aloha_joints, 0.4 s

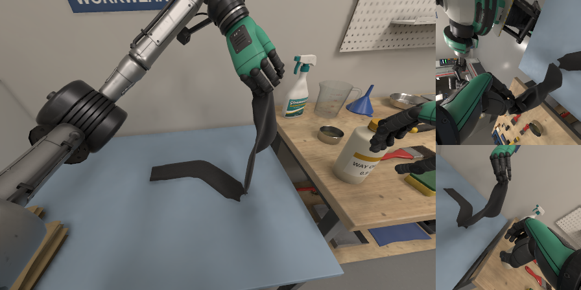R joints 67 96 -40 137 98 -51 12, 411 -214 1112, 21 15 -97, 79 55 26, 30, tips 15 24 124, 21 69 125, 4 69 125, -13 70 122, -28 72 109. L joints 94 21 -51 71 108 -104 -120, 527 15 1171, 42 -50 -76, 91 30 31, 0, tips 16 -41 124, 21 -52 126, 3 -47 125, -13 -47 121, -28 -49 109. Torso joints 253. Base. Head 14 33. Camera 137 21 1316, 75 20 -63, 24 -97 -3
[1.643, 0.360, -0.885, 1.241, 1.892, -1.817, -2.100, 0.00, 0.016, -0.041, 0.124, 0.021, -0.052, 0.126, 0.003, -0.047, 0.125, -0.013, -0.047, 0.121, -0.028, -0.049, 0.109, 1.177, 1.667, -0.700, 2.383, 1.709, -0.886, 0.203, 0.31, 0.015, 0.024, 0.124, 0.021, 0.069, 0.125, 0.004, 0.069, 0.125, -0.013, 0.070, 0.122, -0.028, 0.072, 0.109, 0.253, 0.000, 0.000, 0.000, 0.244, 0.574]

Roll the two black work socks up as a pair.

[1.601, 0.398, -0.882, 1.286, 1.891, -1.813, -2.092, 0.00, 0.022, -0.081, 0.099, 0.019, -0.025, 0.112, 0.006, -0.035, 0.118, -0.013, -0.047, 0.121, -0.028, -0.050, 0.109, 1.177, 1.667, -0.700, 2.383, 1.708, -0.886, 0.204, 0.31, 0.015, 0.024, 0.124, 0.021, 0.069, 0.125, 0.004, 0.070, 0.125, -0.013, 0.070, 0.122, -0.027, 0.073, 0.109, 0.253, 0.000, 0.000, 0.000, 0.244, 0.574]
